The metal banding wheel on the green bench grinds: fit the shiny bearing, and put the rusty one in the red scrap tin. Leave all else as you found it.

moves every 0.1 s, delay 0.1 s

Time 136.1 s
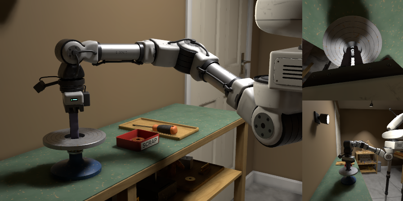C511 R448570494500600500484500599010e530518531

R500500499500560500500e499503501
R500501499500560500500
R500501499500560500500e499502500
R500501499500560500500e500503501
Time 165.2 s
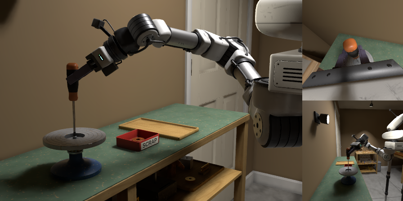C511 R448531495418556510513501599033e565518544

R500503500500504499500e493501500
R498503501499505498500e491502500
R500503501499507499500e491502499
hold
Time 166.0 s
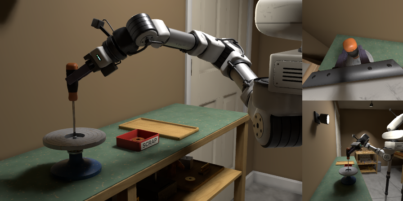C511 R447531495419556515520501598033e561519544

hold
hold
hold
R500493500
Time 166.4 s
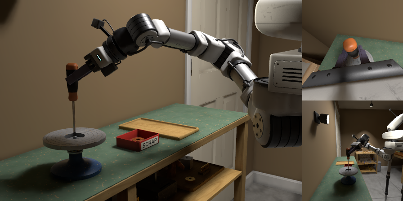C511 R447531495419556514518501598033e561519544

R500486501
R501479503e496502500
R503481505e493510503
R501490504e494511503
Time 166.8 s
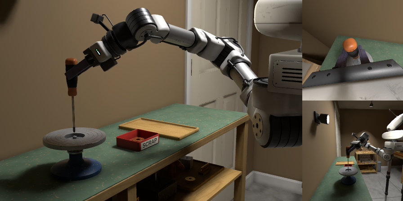C511 R448526495419556515519501598033e561518543

R499497502
hold
hold
hold
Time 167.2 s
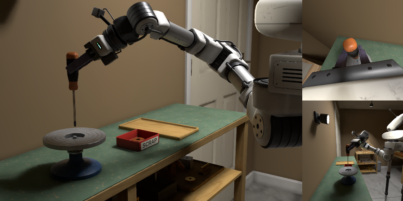C511 R448524496419556515518501598033e559521544

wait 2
R501491501
R501483500502499500500
R501478500507496498500
R501480501512493496500
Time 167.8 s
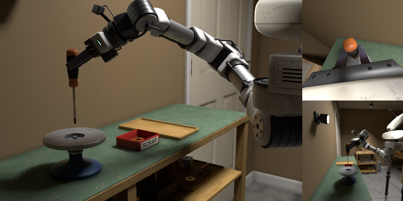C511 R448522497419556515518501598033e559520543

R500488503515491494500e491495499
R501497504516490494500e489503501
R503504504516489494500e494503501
R503507504517490493500
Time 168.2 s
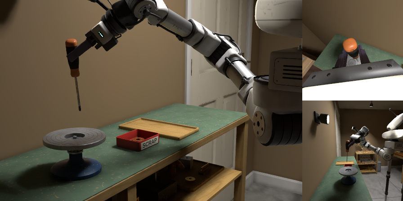C511 R448515497421559516508484598033e556517542

R505506505516489493500
R505509504516489493500
R507511506515489493500
R507512506515489493500
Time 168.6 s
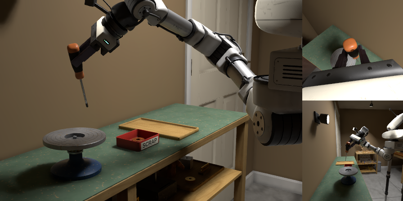C511 R450518499425563518488460591033e558516542

R509514507515489493500
R511517507515488493500
R512518508515488493500
R512519509515488492500
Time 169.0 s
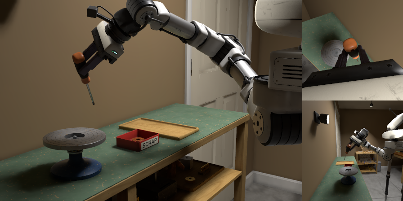C511 R453523501428566520473446580033e561517543

R513520510515488492500
R514522511515488492500
R515522513514488493500
R515522514514488492500
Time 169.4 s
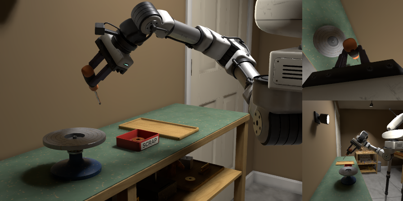C511 R459532505432570522452435558033e567519545

R518523515514487492500
R519524516514487492500
R520523518513487492500
R520523519513487492500
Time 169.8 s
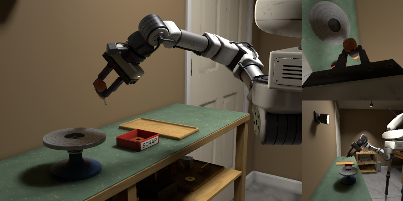C511 R466542511436573524436432535033e575523547

R520522521513487491500
R521522522513487491500
R522522523513487491500
R524522525513486491500e534508498
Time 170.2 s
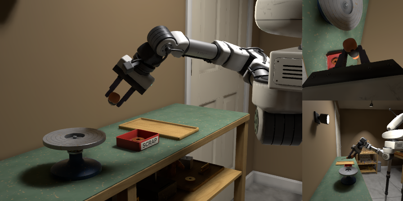C511 R474551519440576526424436510033e585527548

R524520527512486491500e535508497
R525518528512486491500
R524518529512486491500
R524517530512486491500
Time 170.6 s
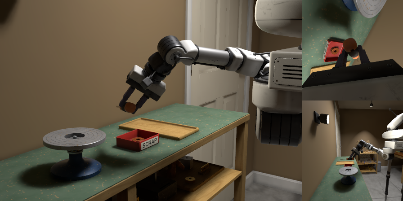C511 R482558528444578527418445487033e598531547

R525516532511486491500
R525515533511486491500
R526514536511485491500
R525513536511485491500
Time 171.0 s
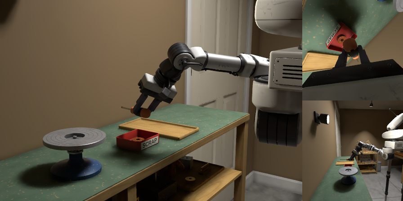C511 R494566542449581529417461460033e611536544

R524511537511485491500
R523510538511485490500
R523510540511485490500
R523511541510485490500
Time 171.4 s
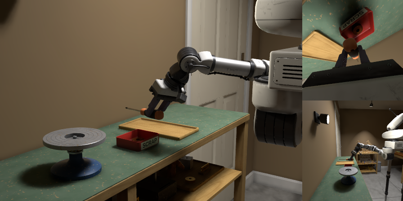C511 R504571557453583530424479439033e620539540

R522517542510486491500
R521523542509487492500
R515529534506491494500
R509531522
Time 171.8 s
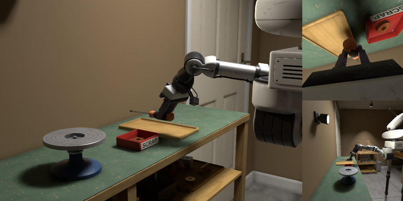C511 R513578573458585532436497423033e625543538

R503527510
R501520504
R500513501
R500510500
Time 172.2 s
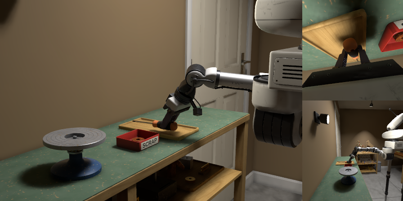C511 R516588579459585532439500421033e626548537

R500506500
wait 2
R500501500500500500510
R500501500500499500508
hold
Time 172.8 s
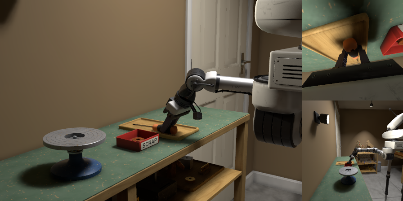C511 R516591580459585532439500421033e627549537

R500501500500500500500
hold
hold
hold
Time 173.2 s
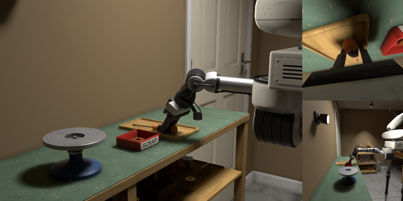C511 R516591580459585532439500421041e627550537

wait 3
R502494499
R505486497e505497497
R509474494
R511466492
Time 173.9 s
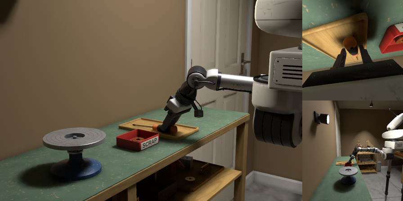C511 R517588579458585532439500421041e627549537

R511458492
R509454493
R507450495
R504450496
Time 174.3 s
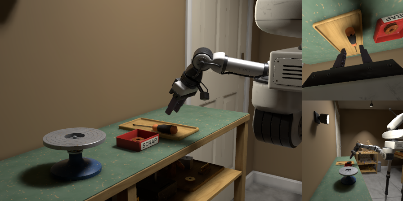C511 R521571576458585532439500421041e630541534

R502453498
R501459498
R501469500
R501480500
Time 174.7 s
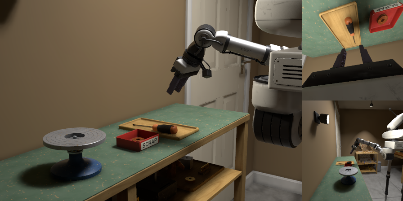C511 R522554575458585532439500421041e629532533

R500490500
hold
hold
hold
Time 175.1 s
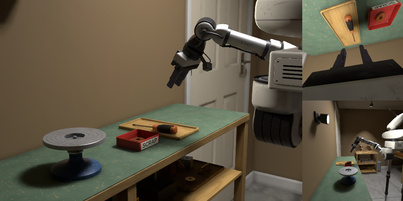C511 R522548575458585532439500421041e628529533

hold
hold
hold
hold
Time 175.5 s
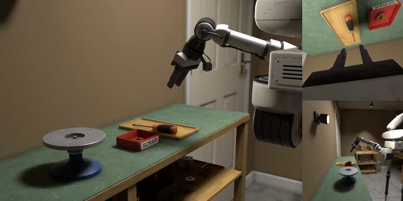C511 R522548575458585532439500421041e628529533

hold
hold
hold
hold
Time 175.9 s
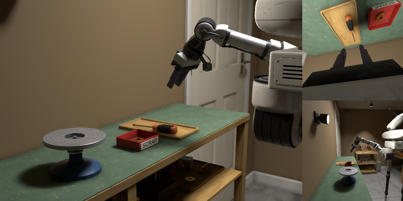C511 R522549575458585532439500421041e628529533

done
